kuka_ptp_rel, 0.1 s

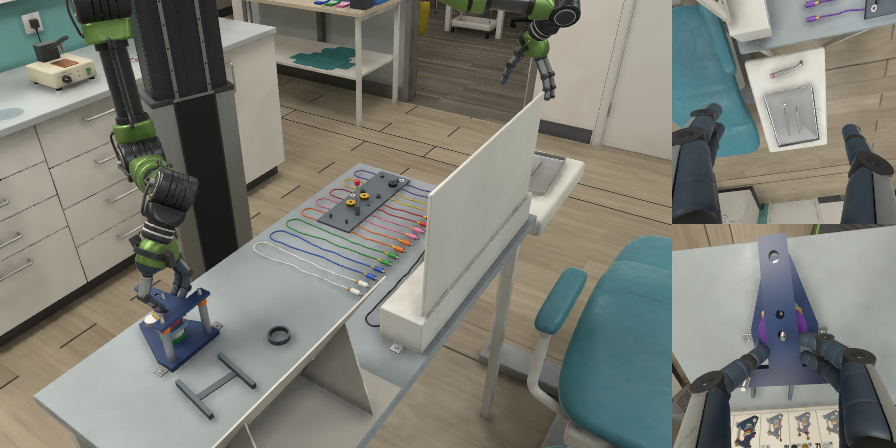R joints 5 6 104 -35 -89 -122, 520 -319 124, 1 1 -100, -36 93 1, 31, tips 0 -24 145, 12 23 146, -12 24 146. L joints 50 81 3 -29 -112 -48, 472 758 314, -1 0 -100, -99 -10 1, 126, tips 0 75 145, 12 -74 147, -12 -74 147. Torso joints 746. Base. Camera 1492 -518 909, -71 44 -55, 55 83 -3

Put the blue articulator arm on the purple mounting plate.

R: PTP_REL {A1 0.01, A2 0.01, A3 -0.12, A4 0.01, A5 0.08, A6 0.04}
R: GRIP(17.0)
R: SET_thumb({thumb_x 0.0, thumb_y -8.0, thumb_z 2.5})
R: SET_index({index_x 0.0, index_y 6.0, index_z 1.5})
R: SET_middle({middle_x 0.0, middle_y 7.5, middle_z 2.0})
L: PTP_REL {A1 -0.02, A2 -0.03, A3 0.07, A4 -0.01, A5 -0.04, A6 0.00}
